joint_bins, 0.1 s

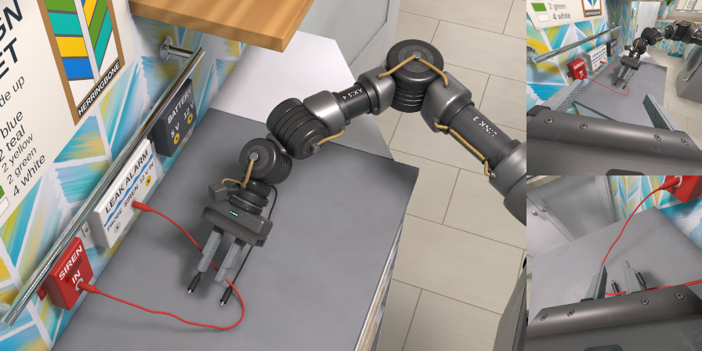R joints 100 36 -100 95 -33 19 -95, 612 -67 954, 18 77 -61, 97 -22 0, 28. L joints 73 61 -26 115 -64 22 -97, 516 245 1156, 41 -86 -30, -91 -37 -20, 110. Torso joints 607. Camera 253 537 2020, 26 -60 -76, -93 -38 -2

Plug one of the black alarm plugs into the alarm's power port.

125 129 125 125 129 137 116 65 128 128 128 128 128 128 128 255 128
